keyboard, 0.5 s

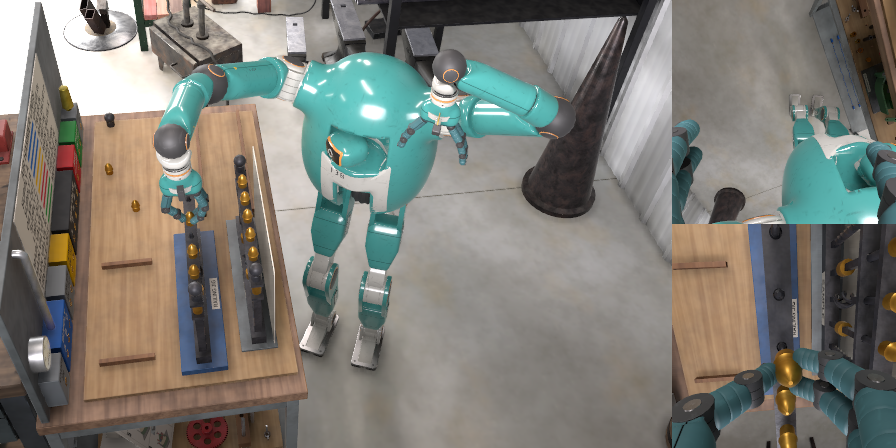R -264 1268 1176, 5 100 5, 98 -6 18, 8, tips 0 -12 144, 12 15 146, -12 11 145. L 294 1171 1331, 0 100 0, -96 0 28, 126, tips 0 75 145, 12 -74 147, -12 -74 147. Base. Camera 2446, 4 73 68, 100 -6 0

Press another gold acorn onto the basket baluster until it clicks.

R> d2 f9 s12 x8
